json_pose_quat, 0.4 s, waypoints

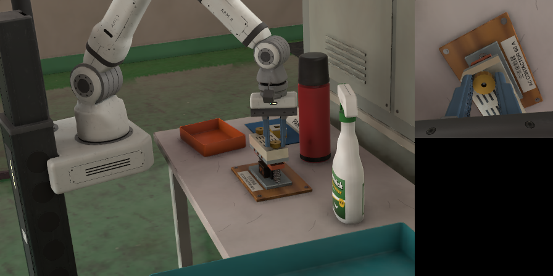R 360 -430 929, -1 0 -100, -83 56 0, 26. Camera -471 -1783 1553, 40 84 -36, 89 -46 -8
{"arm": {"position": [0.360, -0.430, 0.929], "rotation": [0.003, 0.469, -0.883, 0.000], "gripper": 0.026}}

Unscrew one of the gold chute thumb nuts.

{"arm": {"position": [0.361, -0.430, 0.930], "rotation": [0.003, 0.801, -0.598, -0.004], "gripper": 0.018}}
